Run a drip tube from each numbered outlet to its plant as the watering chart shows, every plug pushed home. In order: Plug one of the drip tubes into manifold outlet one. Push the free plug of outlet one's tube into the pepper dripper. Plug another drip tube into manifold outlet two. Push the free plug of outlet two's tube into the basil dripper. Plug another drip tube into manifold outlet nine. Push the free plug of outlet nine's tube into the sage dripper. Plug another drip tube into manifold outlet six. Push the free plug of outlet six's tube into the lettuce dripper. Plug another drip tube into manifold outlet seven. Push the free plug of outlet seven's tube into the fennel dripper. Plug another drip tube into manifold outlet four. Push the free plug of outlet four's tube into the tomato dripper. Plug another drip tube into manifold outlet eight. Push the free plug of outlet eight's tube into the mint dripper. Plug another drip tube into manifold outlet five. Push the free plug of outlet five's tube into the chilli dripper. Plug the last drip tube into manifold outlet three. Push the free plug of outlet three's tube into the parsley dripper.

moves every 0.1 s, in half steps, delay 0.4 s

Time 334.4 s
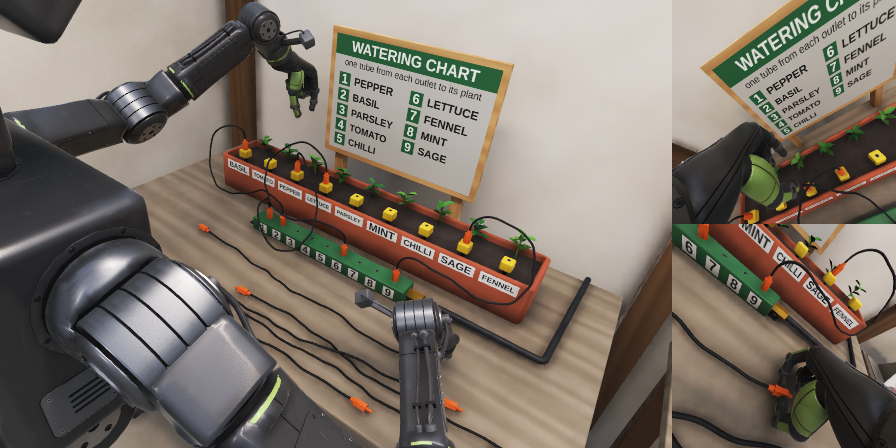C534 R552668387500600498558501581004t516528607i524551608m507544567r491540559l479540553e530622292 L489592506512599496446503416023t515479624i515427625m506456575r490460566l478461559e415581449

hold
hold
hold
hold
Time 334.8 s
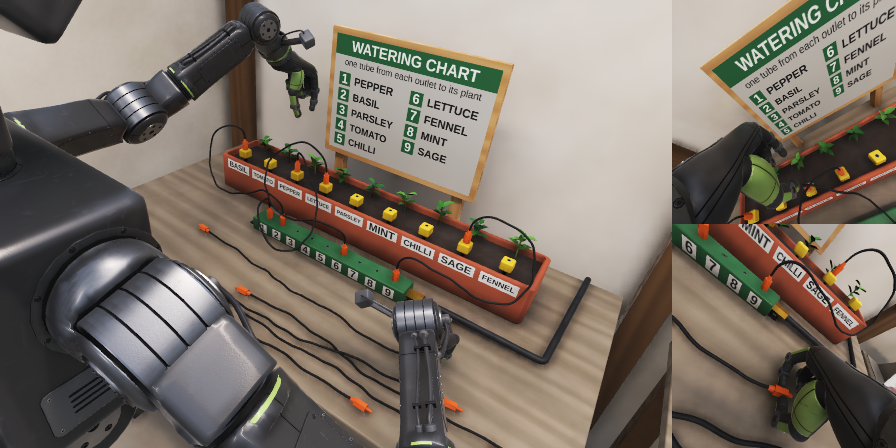C534 R552668387500600498558501581004t516528606i523551608m507544564r490541557l479541552e530622292 L489592506512599496446503416023t515479624i515427625m506456575r490460566l478461559e415581449

R499494498 L494502485502508495500
R497484499501498502500 L492504469504514488500
R491466505502494506500 L488506453505522481500e451558511
R483446511504490509500 L486506443507526478500
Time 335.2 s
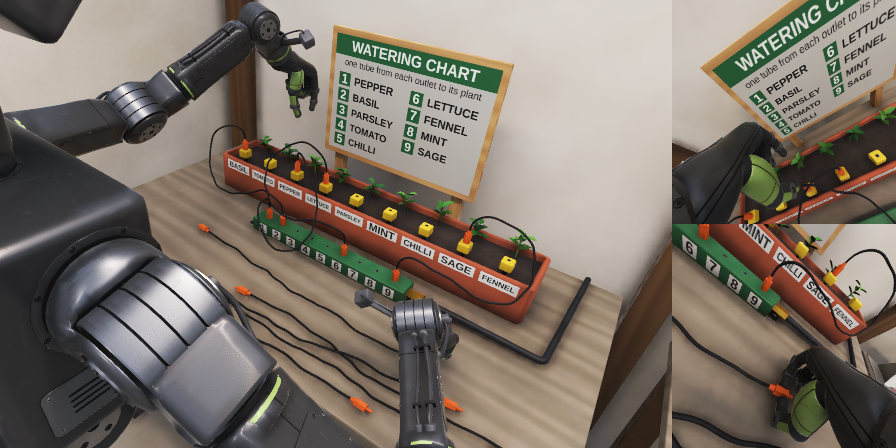C534 R552668388500600498558501582005t516528606i521552608m507545563r490542556l478541551e530622292 L489592506512599496446503416023t515479624i515427625m506456575r490460566l478461559e415581449

R471426518504484516500 L485508439506528476500
R462414523504478520500 L485508439506530476500
R452414532505476524500 L488510440506532476500
R442424538506474526500 L488510440506530476500
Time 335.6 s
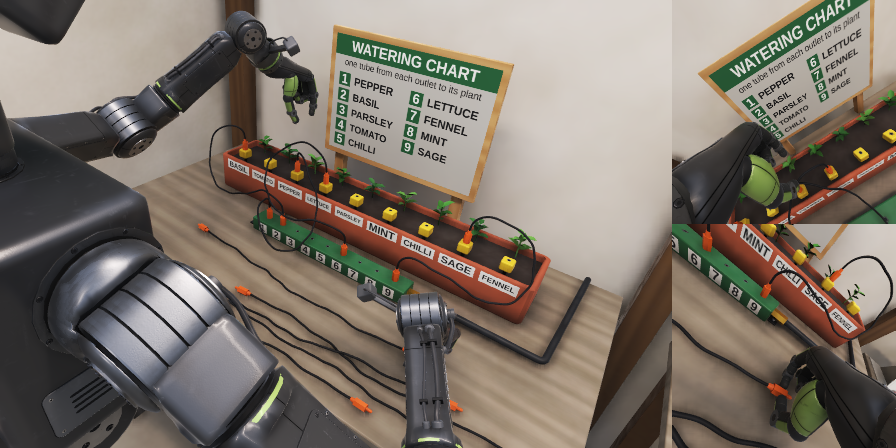C534 R551662389496600500554502584005t518529606i521551608m507545563r490542556l478541551e532620292 L488594496524597498435514425023t515479624i515427625m506456575r490460566l478461559e405593450

R429436545506474526500 L488510440506530476500
R422446548504474526500 L488510440506530476500
R419452551504474526500 L488510440506530476500
R420452553506474526500 L488510440506530476500
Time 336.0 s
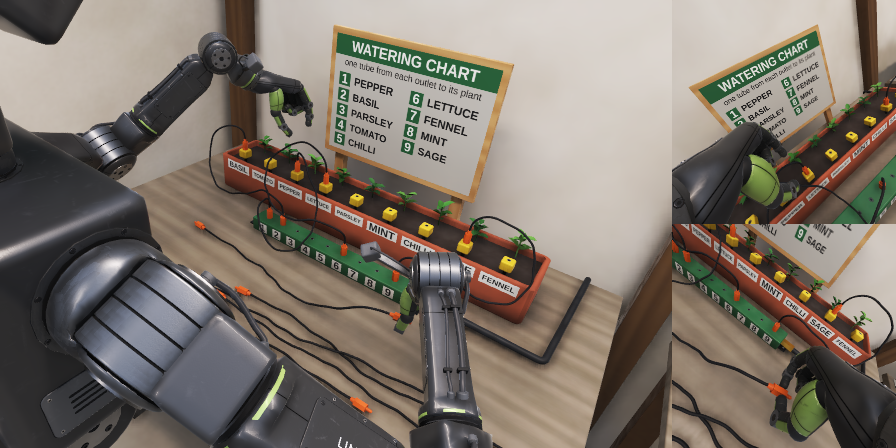C534 R540645396479598501538507592005t518529606i521552608m507545563r490542556l478541551e536616299 L486596483540592496424530442023t515479624i515427625m506456575r490460566l478461559e394607448

R419452551506474526500 L488510440506530476500
R417452552506474526500 L489510440506530476500
R417454552506476526500 L490510442506530476500
R419454551506476526500 L490510442506530476500
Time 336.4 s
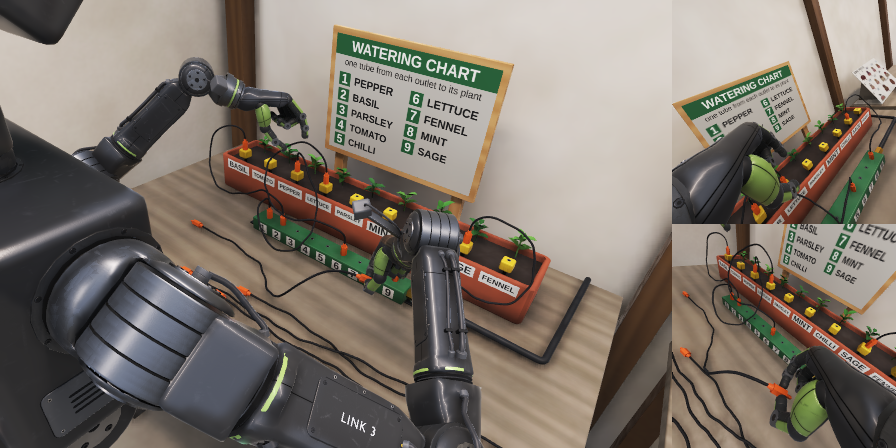C534 R522634407460592498517509598005t518529606i521552608m507545563r490542556l478541551e536618315 L485598470553584490420547462023t515479624i515427625m506456575r490460566l478461559e386618443

R423456549505476524500t501502498i501491493r500501500 L489510440506530476500
R429460545504478522500 L489510440506530476500
R448470533504484516500 L493510438505526481500
R467480519504490509500 L499510438503520486500
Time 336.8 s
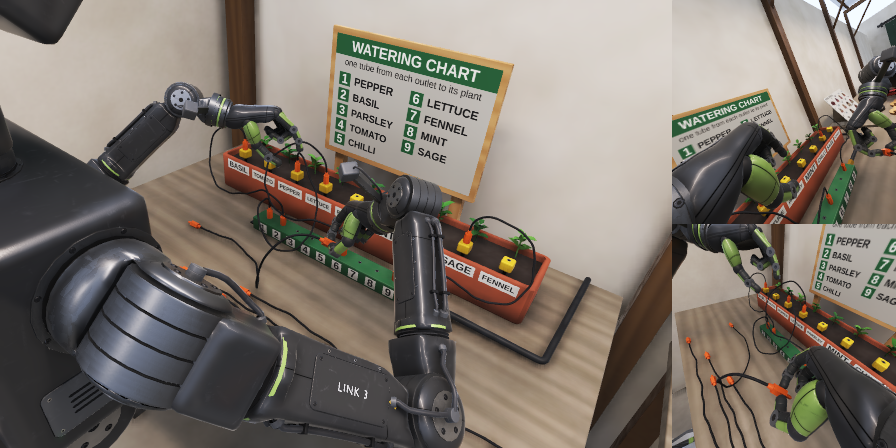C534 R504624418444583493496507600005t518529606i521552608m507545563r490542556l478541551e533619332 L483601457564574481423562483023t515479624i515427625m506456575r490460566l478461559e381626437

R483490507502496506500 L503508437501512491500
R496496500 L508508437500506496500
L509508447
L508508460
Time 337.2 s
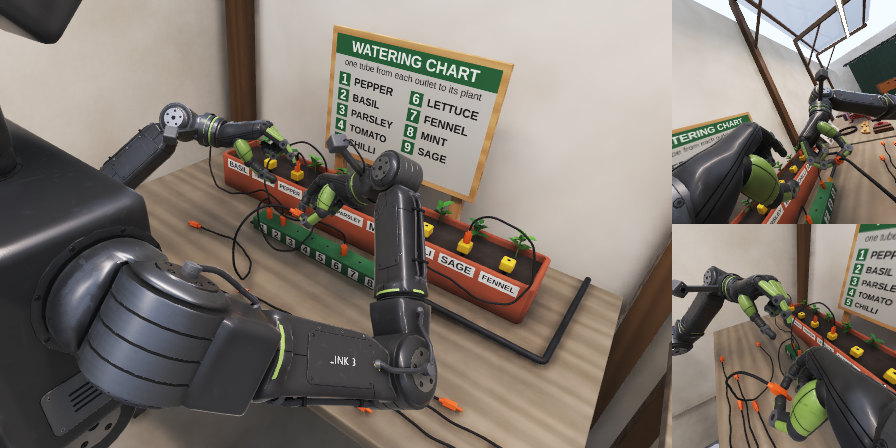C534 R492617426436576487483503598005t519528606i519551608m507545563r490543556l478541551e529618344 L482603443570566471432573500023t515479624i515427625m506456575r490460566l478461559e380633430

Rt499502499 L505504474
L503502486
hold
hold
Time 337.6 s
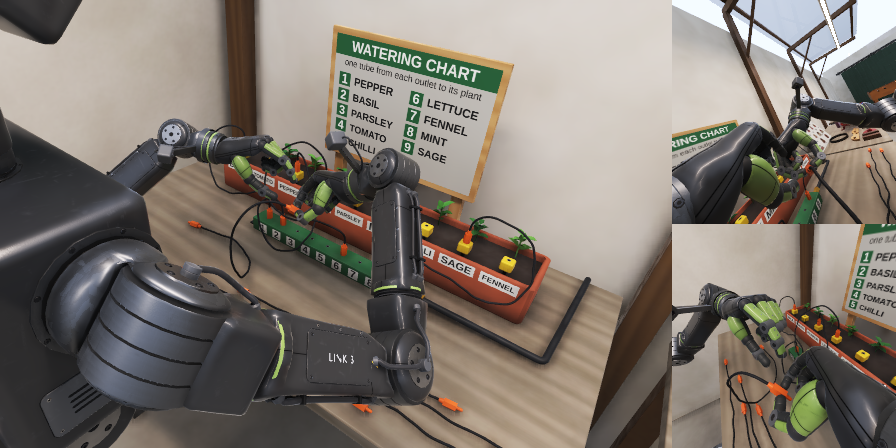C534 R491617426435575487483502598005t519528606i519551608m507545563r490543556l478541551e528619344 L484605432570564470433574502023t515479624i515427625m506456575r490460566l478461559e379637425

hold
Rt498501499i502492495 L503508490497496497500t500496500i500505500
Ri502493495 L507516480492494495500
Rt498500499 L510522477486492492500t500496500i500505500
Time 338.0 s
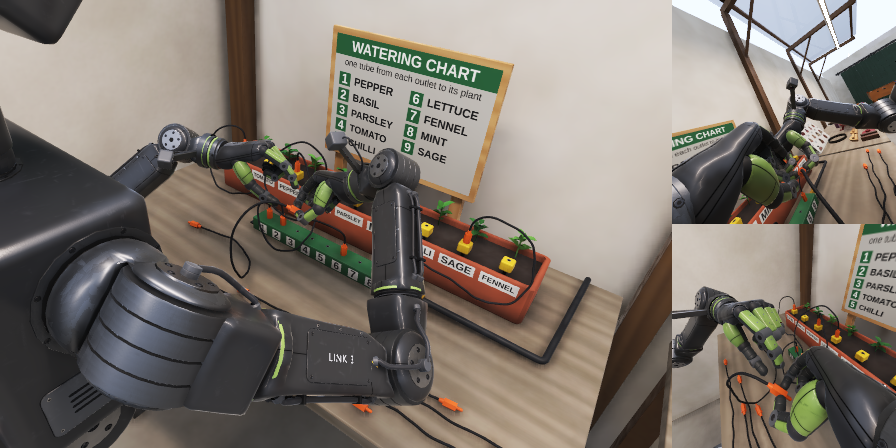C534 R491617427435575487483502598005t519528607i519551608m507545563r490543556l478541551e528619344 L484606431570564469433574502023t515479624i515427625m506456575r490460566l478461559e380637425

Ri501494495 L512522480485490489500t500496500i500505500
Ri501495496 L512518487486490491500t500496500
Rt499501499 L508510493489494494500
L503504497494496496500t500497499i500505499m500500499r500500499
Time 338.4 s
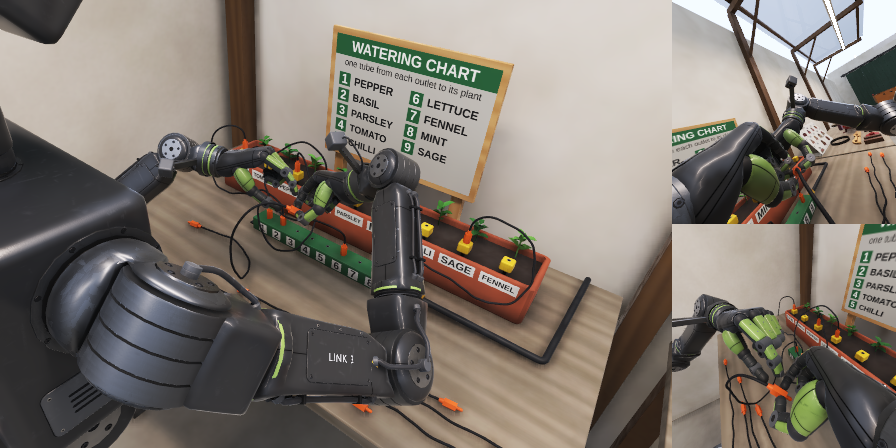C534 R491617426435575487483502598006t518527607i519551607m507545563r490543556l478541551e528619344 L486609428574560468436576495017t515476624i515431625m506456575r490460566l478461559e379641419

Rt499500500 L502500499t500499500i500501500
Lt500497499i500504499
Ri501496497m500500501 Lt500495499i500506498m500500497r500500497l501500498
Rt499501499 Lt500500501i500499500m500500501r500500501l501500501
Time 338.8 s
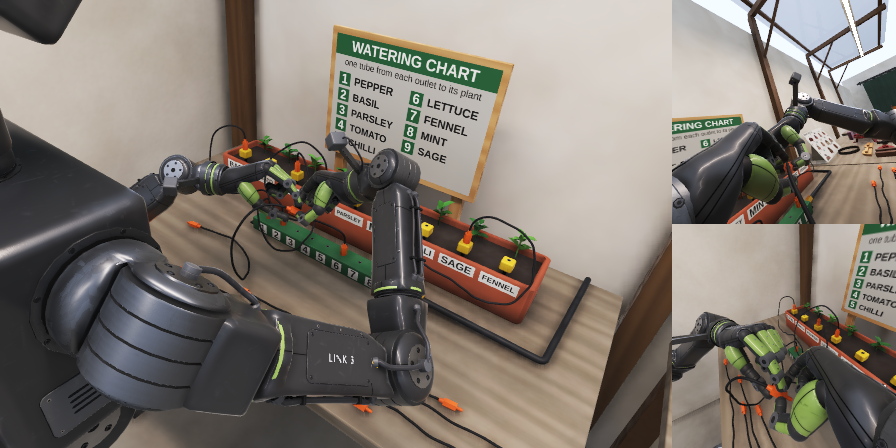C534 R492617426435575487483502598006t518526607i519550607m507545563r490543556l478541551e528619344 L488612426578553468440579485011t515472624i515435625m506456574r490460566l478461559e379645412

Rr500500501 Lt500502501r500500501
Rl500500501 Li499495501
hold
Lt500495500i500503500
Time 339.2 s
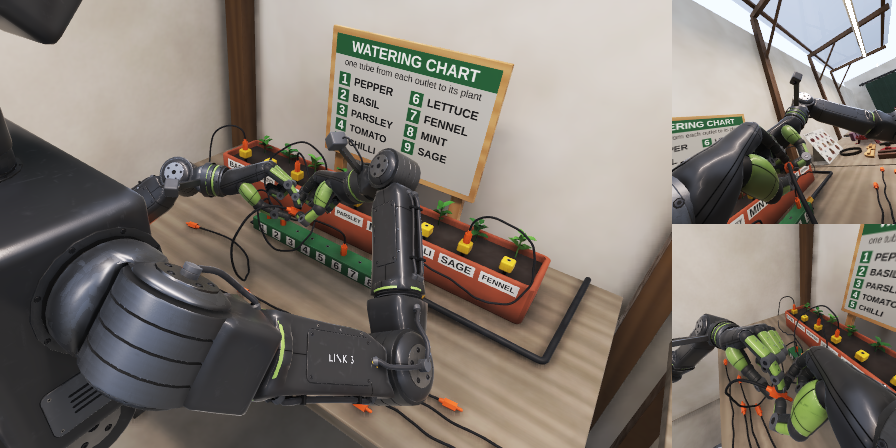C534 R491617426435575487483502598007t517525607i520550606m507545563r490543556l478541551e528619344 L489612426579553468441579485005t515468623i516440624m507456572r490460564l479461558e379645412

hold
L498500501t500495500
Lt500495500i500504500
Lt500495500i500504500
Lt500499500i499500500
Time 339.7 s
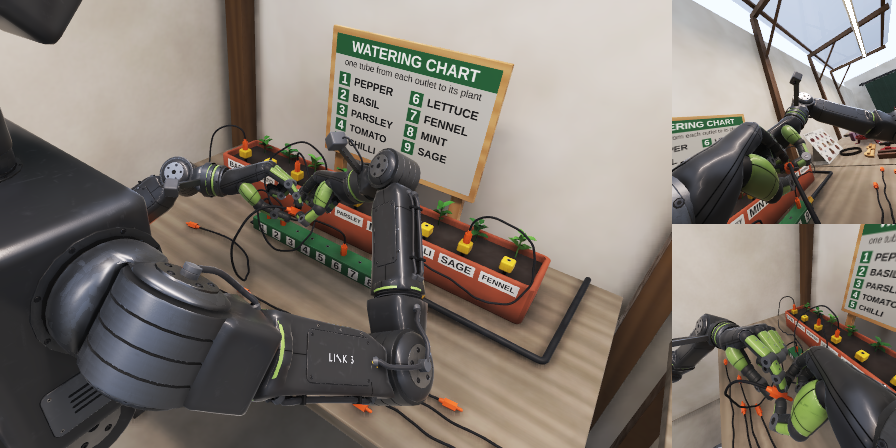C534 R491617426435575487483502598007t517525607i520550606m507545564r490543557l478541552e528619344 L488612426579553468441579485007t515469624i515437625m507456575r490460566l479461560e379645412

Lt500493497i501507497m500500498r500500499l500500499
Lt501485494i502514494m500500497r500500497l500500497
Lt502480492i503519492
Lt502482493i503518493m500500497r500500497
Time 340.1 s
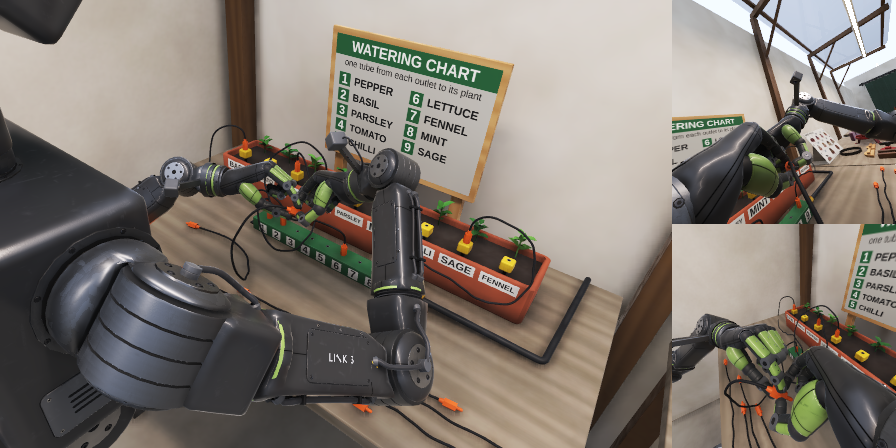C534 R492617426435575487483502598007t517525607i520550606m507545564r490543557l478541552e528619344 L488612426579553468441579485002t515465625i515439626m507456575r490460566l479461560e379645412

Lm500500497r500500497l501500498
Lt501487495i502513495m500500498r500500498
Lt501496499i501505499m500500501r500500501l500499500
Lt500501500i500499500l500500501
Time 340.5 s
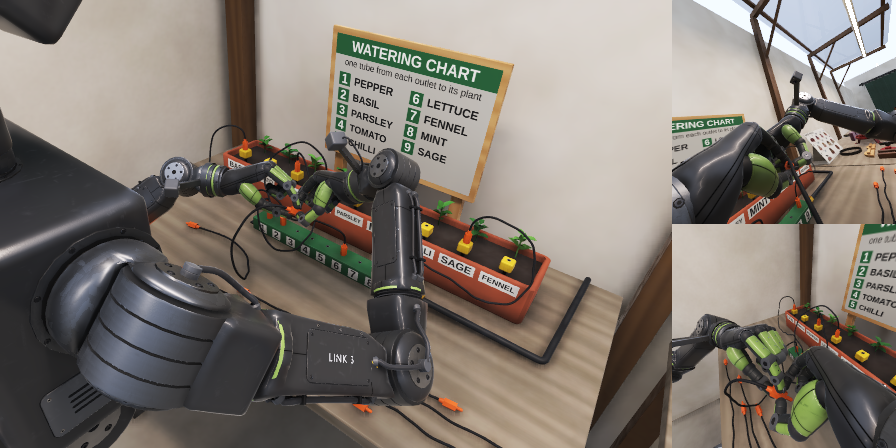C534 R491617426435575487483502598007t517525607i520550606m507545564r490543557l478541552e528619344 L488612426579553468441579485000t515464624i516441625m507456572r490460563l479461557e379645412

Lt500503500i500497500m500500502
Lt500503500i500497500
hold
Lt500502500
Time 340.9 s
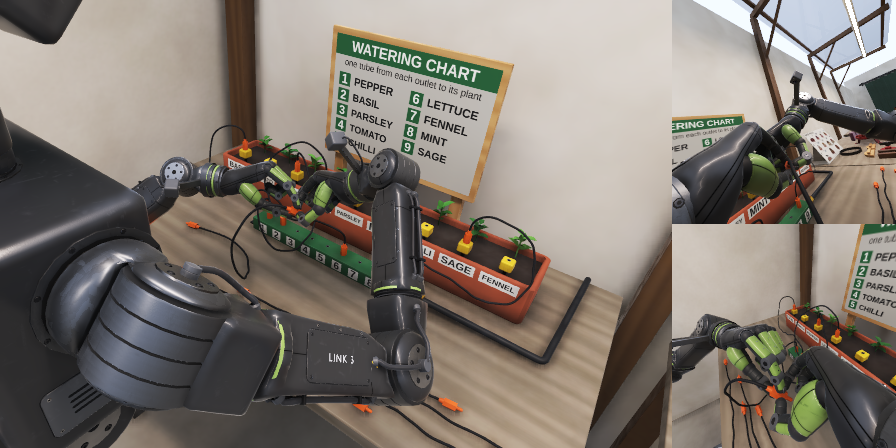C534 R491617426435575487483502598007t517525607i520550606m507545564r490543557l478541552e528619344 L488612426579553468441579485001t515464624i516440625m507456571r490460562l479460556e379645412

Ri500497499 Lt500503500m500500501r500500501l500500501
Li499499500m500500502r500500502l500500502
Lt500503500
Li499499500r500500502
